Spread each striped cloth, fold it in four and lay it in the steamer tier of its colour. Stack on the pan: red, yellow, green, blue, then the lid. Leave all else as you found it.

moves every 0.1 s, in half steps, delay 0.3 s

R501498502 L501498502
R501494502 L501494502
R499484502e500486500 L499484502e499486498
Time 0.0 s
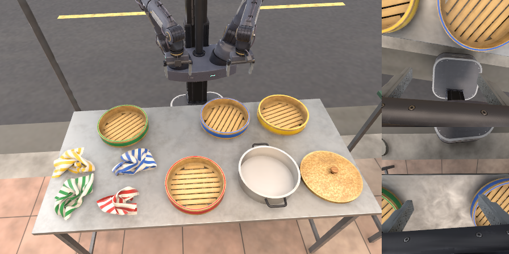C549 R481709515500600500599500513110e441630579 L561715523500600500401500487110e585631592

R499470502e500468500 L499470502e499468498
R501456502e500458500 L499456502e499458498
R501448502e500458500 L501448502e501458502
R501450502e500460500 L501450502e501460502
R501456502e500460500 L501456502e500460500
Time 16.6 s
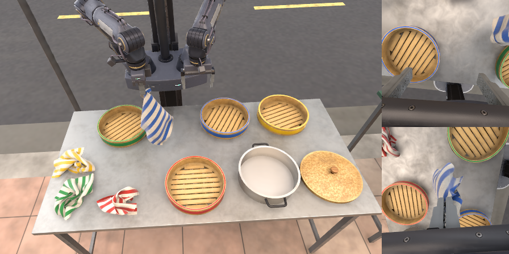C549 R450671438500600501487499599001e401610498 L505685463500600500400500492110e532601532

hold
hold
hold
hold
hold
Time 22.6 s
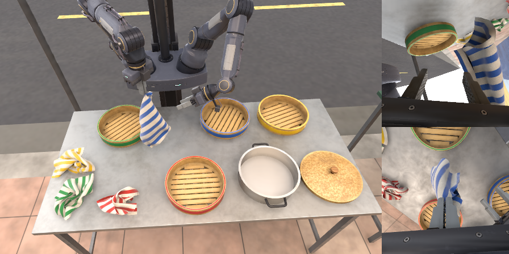C549 R450671438500600500562500579001e403608501 L483708457411545497484462409055e548620507

R498498501498518501500 L488514493511480522496
R499498502500518500500 L486514494511478522500
R499498502499518498500 L488514493513478523496
R499498502499518498500 L488514493513478523500
R499498502500518500500 L488516493512478521495
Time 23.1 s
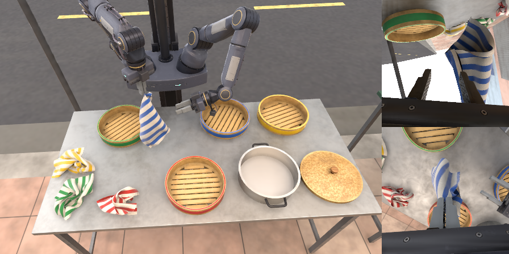C549 R450671438500600500575500566001e404608502 L479713454405524480513473404047e556632501

R499500502500516500500 L488514493511478522500
R499500502500518500500 L490516493511478524496
R499498502500518500500 L490516493513478523500
R499498502500516500500 L490514495512480521500
R499498502500510500500 L493508496508488512500
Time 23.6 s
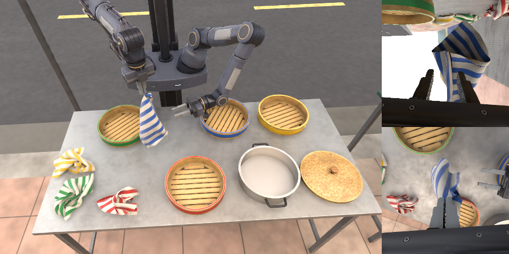C549 R450671438500600500585500553001e405607502 L476717452407507463537490407034e563646497

R499498502500504500500
hold
hold
hold
L499498502
L497496505
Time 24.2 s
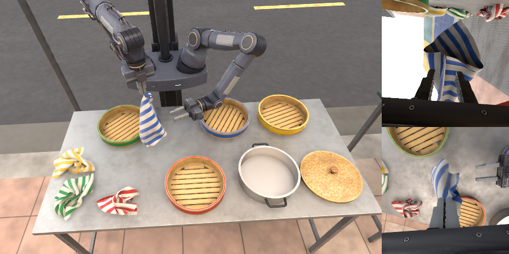C549 R450671438500600500589500546001e405607503 L474720451411500454546500411034e565654495

hold
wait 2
L475502493498500501496
L452504485498500501492
R498500501 L447502482
L453500482
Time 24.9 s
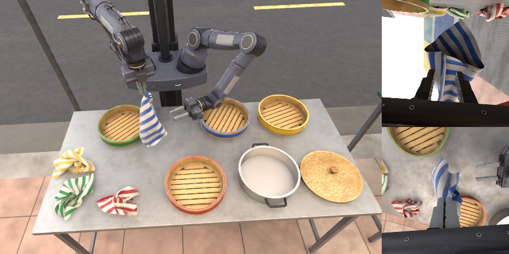C549 R450671438500600500589500546001e405607503 L472720450411500454546500411034e565654494

L460500484
L465500487
L467498487
L476498488
L486498494
